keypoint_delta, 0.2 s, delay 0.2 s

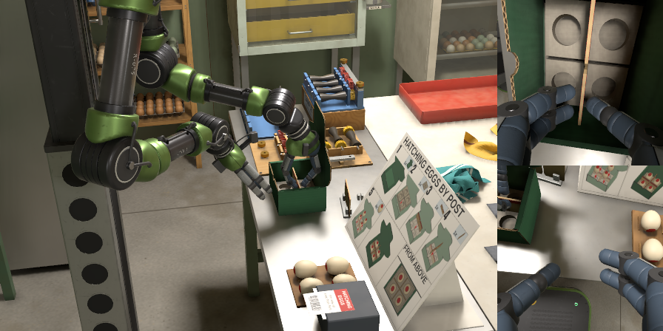R -9 899 1508, 59 81 0, 29 -21 -93, 40, tips 0 -29 146, 12 28 146, -12 28 146. L 97 977 1665, -9 100 -1, 99 9 12, 11, tips 0 15 145, 12 -14 147, -12 -14 147. Base. Camera 1051, -2 48 87, 100 4 0

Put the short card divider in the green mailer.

R500500500499501504502499496t500500500i500500500m500500500 L478434499523498495514503493t500499500i500501500m500501500 B500500500
